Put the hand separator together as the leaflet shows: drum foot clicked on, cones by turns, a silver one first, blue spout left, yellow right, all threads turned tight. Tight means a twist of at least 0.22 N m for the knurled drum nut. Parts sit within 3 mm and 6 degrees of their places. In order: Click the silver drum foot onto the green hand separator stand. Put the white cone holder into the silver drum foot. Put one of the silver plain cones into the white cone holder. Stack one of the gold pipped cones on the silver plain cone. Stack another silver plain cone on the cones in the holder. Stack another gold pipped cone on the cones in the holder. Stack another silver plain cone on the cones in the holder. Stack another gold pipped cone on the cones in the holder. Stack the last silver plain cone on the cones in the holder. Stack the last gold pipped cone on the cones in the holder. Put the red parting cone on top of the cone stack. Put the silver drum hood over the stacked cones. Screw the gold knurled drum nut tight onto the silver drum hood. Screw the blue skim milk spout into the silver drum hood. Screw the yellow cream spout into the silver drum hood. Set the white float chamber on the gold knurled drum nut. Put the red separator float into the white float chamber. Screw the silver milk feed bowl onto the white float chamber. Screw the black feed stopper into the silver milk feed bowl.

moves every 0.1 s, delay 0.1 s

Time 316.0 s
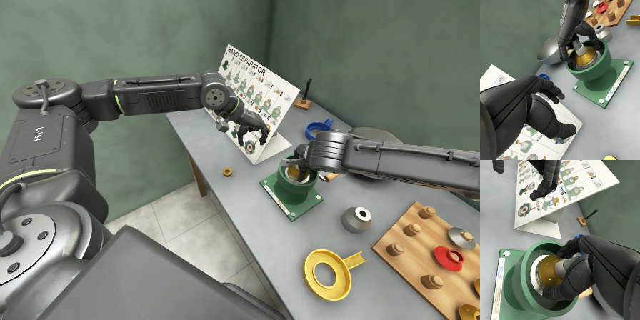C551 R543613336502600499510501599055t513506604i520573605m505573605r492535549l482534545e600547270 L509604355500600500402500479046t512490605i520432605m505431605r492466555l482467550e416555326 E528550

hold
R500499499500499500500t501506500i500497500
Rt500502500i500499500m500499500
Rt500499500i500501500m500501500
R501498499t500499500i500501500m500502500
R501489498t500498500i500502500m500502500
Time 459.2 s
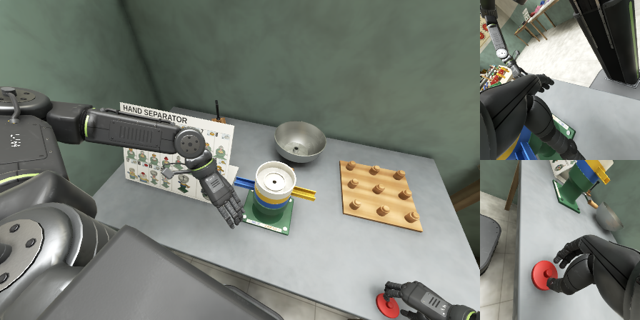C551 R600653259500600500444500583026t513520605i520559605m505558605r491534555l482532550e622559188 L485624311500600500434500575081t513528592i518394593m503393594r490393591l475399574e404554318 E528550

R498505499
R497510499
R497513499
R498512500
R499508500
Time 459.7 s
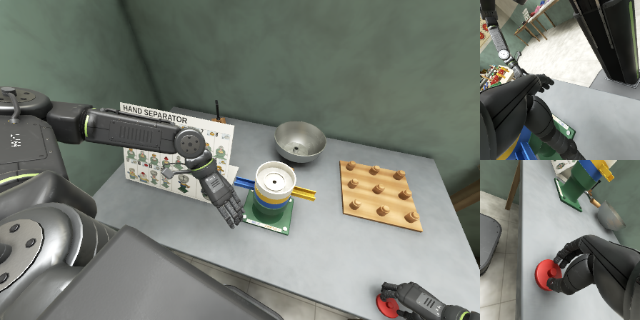C551 R600657259500600500444500583026t513520605i520559605m505558605r491534555l482532550e623560190 L485624311500600500434500575081t513528592i518394593m503393594r490393591l475399574e404554318 E528550

hold
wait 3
Rt499500500
R498500500
hold
hold
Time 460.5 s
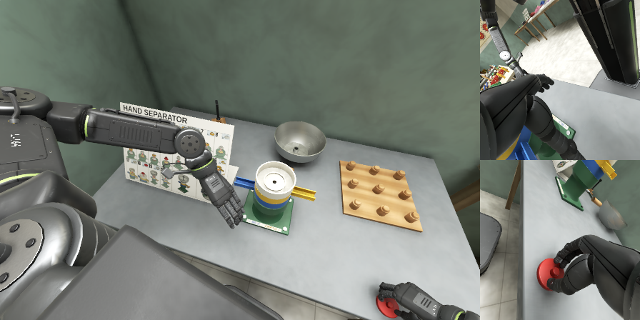C551 R600658260500600500444500583026t512520605i520559605m505558605r491534555l482532550e623561192 L485624311500600500434500575081t513528592i518394593m503393594r490393591l475399574e404554318 E528550

hold
Rt500502500i500499500
R500500499500499500500t500505500i500495500m501496500
hold
Rt500505500i500495500m500496500
Rt500505500i500495500m500495500
R499500499t500505500i500495500
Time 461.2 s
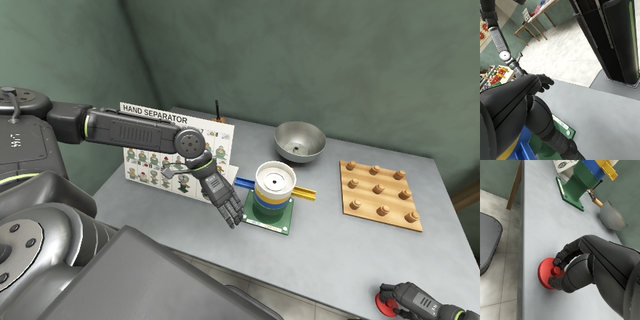C551 R600658260500600500443500582017t512524605i520554605m506555605r491534555l482532550e623561192 L485624311500600500434500575081t513528592i518394593m503393594r490393591l475399574e404554318 E528550

Rt500505500i500495500m500495500
Rt500501500i500499500m499500500
Rt501504499i499498499m500499499r500500499l501501498
R499498499r500500498
R499489500t501505498i499496499m500497499
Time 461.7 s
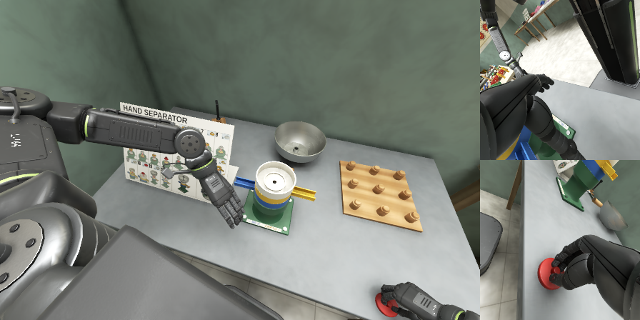C551 R600658259500600500443500582010t512528605i520550605m505551605r491534555l482533550e623561192 L485624311500600500434500575081t513528592i518394593m503393594r490393591l475399574e404554318 E528550

R496478502500501500500t500504499r500500497l500500498
R489464509500503500500l500500498
R481456517500504500500i500497499
R474453524500505500500r500501499
R469455528500506500500
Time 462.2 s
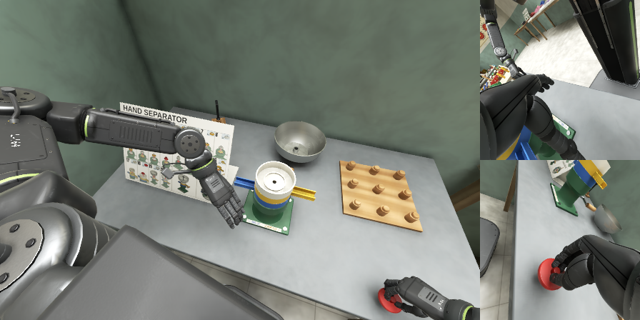C551 R596647262500600500445500584008t512529604i520549605m505550605r492534552l482533547e622558187 L485624311500600500434500575081t513528592i518394593m503393594r490393591l475399574e404554318 E528550

R465457531501506500500
R463460533501506500500
R462462534500505501500
R461463535500505501500
R460465535500505501500
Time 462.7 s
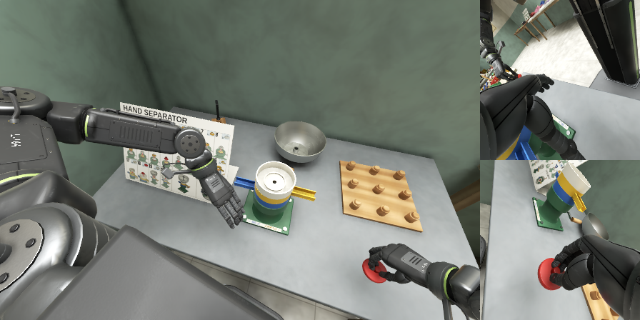C551 R581629277501600499452501588008t512529604i520549605m505550605r492534551l482533547e624556196 L485624311500600500434500575081t513528592i518394593m503393594r490393591l475399574e404554318 E528550

R460466535501506500500
R459468536501506500500
R459468537501505500500
R458470537500505501500
R458472537500505501500e486489566
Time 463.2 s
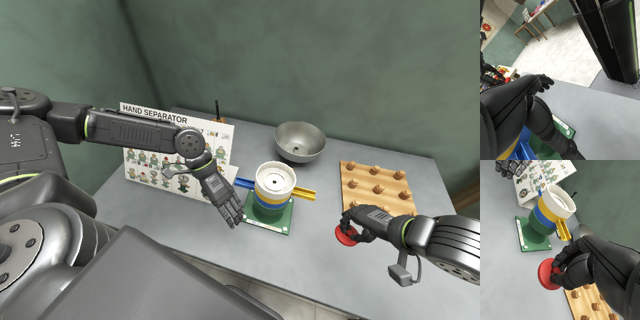C551 R563613293501600500460501592008t512529604i520549605m505550605r492534551l482533547e626555221 L485624311500600500434500575081t513528592i518394593m503393594r490393591l475399574e404554318 E528550

R457473537501505500500e481488565
R457475538501505500500e475487563
R456477539501505500500e471488560
R456480539501505500500e464490558
R456485540501506500500e461493554
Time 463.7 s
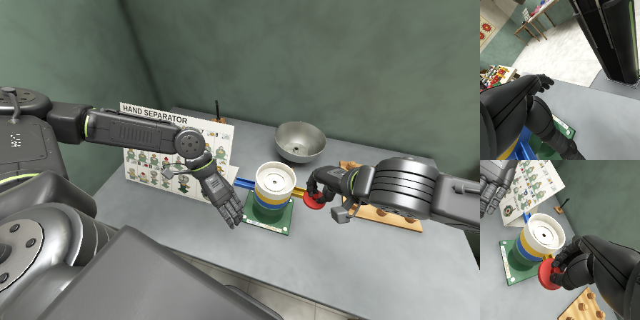C551 R544602311500600499467501595008t512529604i520549605m505550605r492534551l482533547e616550250 L485624311500600500434500575081t513528592i518394593m503393594r490393591l475399574e404554318 E528550

R457492539501505500500e460497548
R465506532501505501500
R475519522
R487526511501502500500
R496526503501501500500
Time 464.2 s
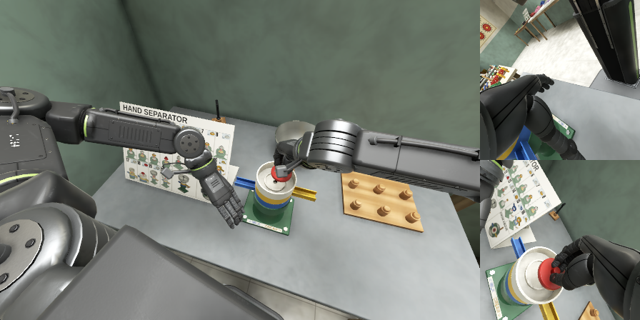C551 R527600326500600499475501597008t512529604i520549605m505550605r492534551l482533547e601549270 L485623311500600500434500575081t513528592i518394593m503393594r490393591l475399574e404554317 E528550

R500518499
hold
hold
R501500499
hold
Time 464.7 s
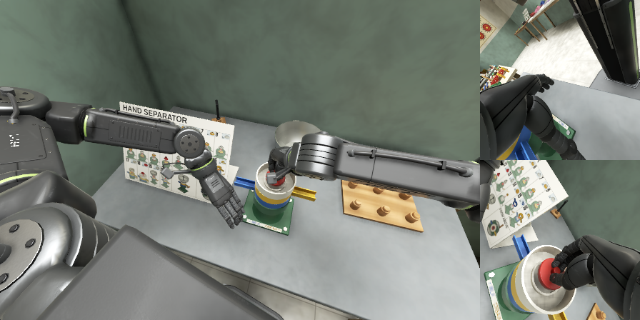C551 R525607328500600500476500597008t512529604i520549605m505550605r492534551l482533547e599554271 L485623311500600500434500575081t513528592i518394593m503393594r490393591l475399574e404554317 E528550

hold
hold
R502499498
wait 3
R500502497
R500505497
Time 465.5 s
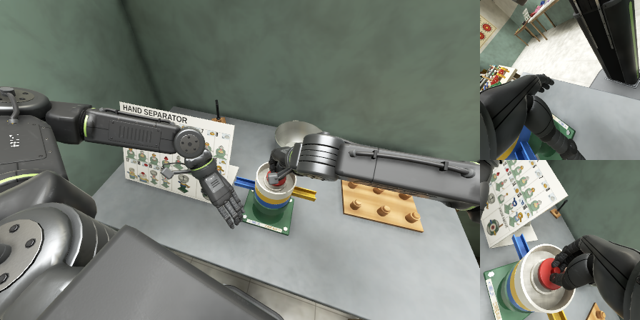C551 R526607328500600500476500597008t512529604i520549605m505550605r492534551l482533547e599554271 L485623311500600500434500575081t513528592i518394593m503393594r490393591l475399574e404554317 E528550

R500508497
R500510498t501505499i500499500
R500508498
hold
hold
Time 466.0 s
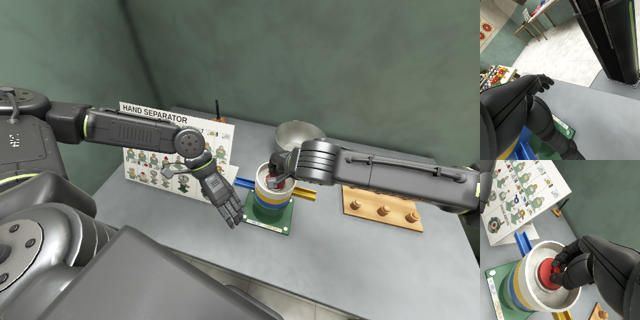C551 R526611327500600500476500597008t512529604i520549606m505550605r492534551l482533547e599556271 L485623311500600500434500575081t513528592i518394593m503393594r490393591l475399574e404554317 E528550

hold
Rt500502500m500499500
R501499499500499500500t500499500i500499500m500499500
Ri500501500m500501500
R501498499t500498500i500502500m500502500
R500489498t500498500i500503500m500503500
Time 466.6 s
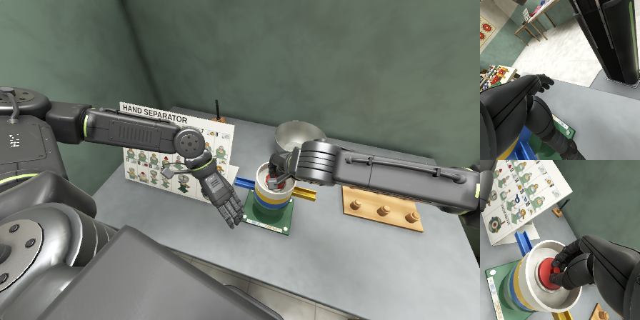C551 R526611327500600499475500597009t512528605i520550606m505550605r492534551l482533547e599556271 L485623311500600500434500575081t513528592i518394593m503393594r490393591l475399574e404554317 E528550

R501479498t500497500i500504500m500503500e501484500
R506472498t500492500i500509500m500509500r500500502l500500501
R514473499t500489500i500512500m500512500
R531481499m500509500
R546491500r500500502l500500501
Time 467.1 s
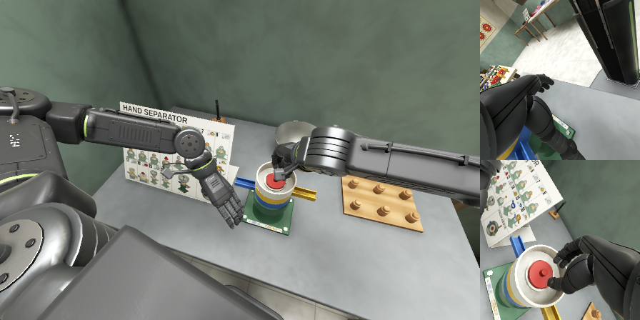C551 R529602327500600500475500597029t512519605i520561606m505561605r492534553l482533548e601551269 L485624311500600500434500575081t513528592i518394593m503393594r490393591l475399574e404554317 E528550

R556502499i499501500l500500501
R559510499l500500501e529505465
R559516499r500500501l500500501e526507465
R559520500e521507468
R557524500500501500500e517509471
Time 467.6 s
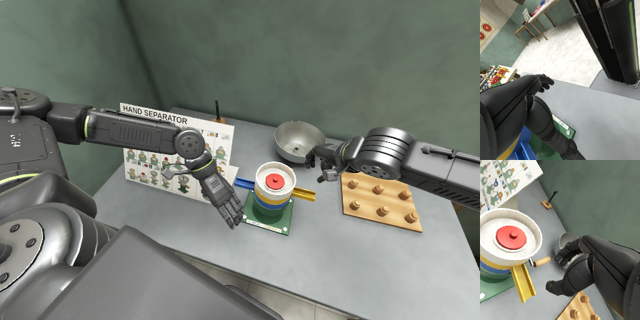C551 R553605328500600500475500597035t512515605i520563606m505563605r492534555l482533549e613551255 L485624311500600500434500575081t513528592i518394593m503393594r490393591l475399574e404554318 E528550

R555526500l501500501
R551530499
R546532499
R533531499
R519525499
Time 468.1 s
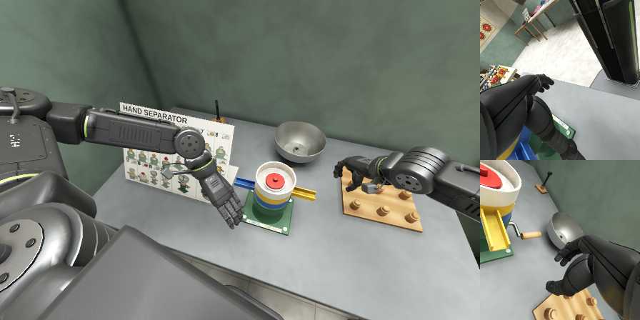C551 R576618328499600499475500597035t512515605i520563606m505563605r492534555l482533550e620556243 L485624311500600500434500575081t513528592i518394593m503393594r490393591l475399574e404554317 E528550

R508515499
hold
hold
hold
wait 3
R499499499
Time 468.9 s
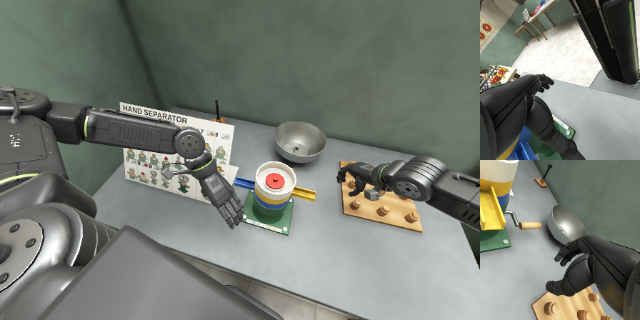C551 R580624328500600500475500597035t512515605i520563606m505563605r492534555l482533550e620560242 L485624311500600500434500575081t513528592i518394593m503393594r490393591l475399574e404554317 E528550

hold
R499499499
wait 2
L506493499500496500500
L514486499500493500500
L525476499500488500500
L533469499500485500500
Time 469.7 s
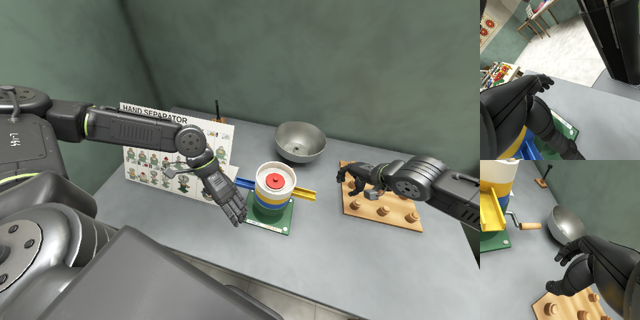C551 R580623328500600500475500597035t512515605i520563606m505563605r492534555l482533550e620560242 L488621311500600500430500571081t513528592i518394593m503393594r490393591l475399574e405553318 E528550

L538463498500482500500
L540462498500481500500e522482516
Re500498502 L541461498500480499500e527478517
L541461499500480499500
L541460498500480499500
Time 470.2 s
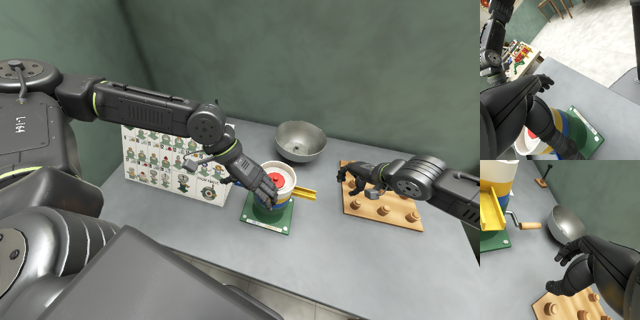C551 R580623328500600500475500597035t512515605i520563606m505563605r492534555l482533550e620559242 L506604311499600500412499548081t513528592i517394593m503393594r490393591l475399574e413546324 E528550

L541461498500481499500
L540462498500481499500
L537464498499482499500e533472508
L529471499499486499500e528475504
L521479499500490499500
